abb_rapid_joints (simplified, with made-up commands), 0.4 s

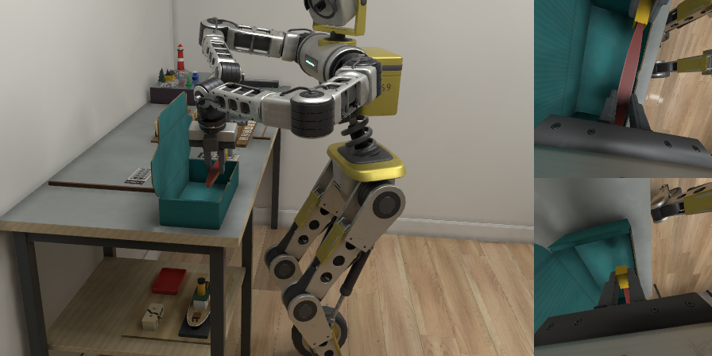R joints 99 18 -104 113 -93 63 -155, 353 38 898, 8 24 -97, -95 32 0, 17. L joints 84 53 -87 111 97 -80 -52, 397 167 901, -8 -24 -97, -95 32 0, 21. Torso joints 374. Base. Camera 584 1527 1405, -21 -91 -36, -98 22 3
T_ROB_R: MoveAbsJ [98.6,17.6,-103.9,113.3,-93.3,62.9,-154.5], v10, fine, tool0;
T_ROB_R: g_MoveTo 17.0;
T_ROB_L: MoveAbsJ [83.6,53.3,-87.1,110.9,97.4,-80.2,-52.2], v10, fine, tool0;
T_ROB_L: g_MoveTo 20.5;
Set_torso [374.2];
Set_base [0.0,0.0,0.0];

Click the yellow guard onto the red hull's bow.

T_ROB_R: MoveAbsJ [98.3,16.4,-103.7,112.0,-93.4,62.8,-154.6], v20, fine, tool0;
T_ROB_R: g_MoveTo 0.3;
T_ROB_L: MoveAbsJ [83.5,52.5,-87.0,111.4,97.4,-79.9,-51.1], v20, fine, tool0;
T_ROB_L: g_MoveTo 0.0;
